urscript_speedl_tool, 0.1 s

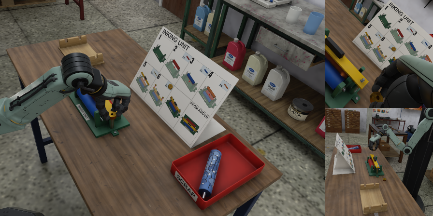R -91 640 684, 1 100 0, 67 0 74, 19, tips 19 37 148, 31 75 150, 8 76 150, -14 51 67. Camera 776, 8 66 75, 99 -12 0

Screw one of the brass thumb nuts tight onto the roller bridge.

speedl(in_tool([0.070, 0.082, -0.006, 0.03, 0.07, -1.14]), a=5)
rq_move(245)
set_thumb([0.000, 0.000, 0.000])
set_index([0.000, 0.000, 0.000])
set_middle([0.000, 0.000, 0.000])
set_ring([0.000, 0.000, 0.000])
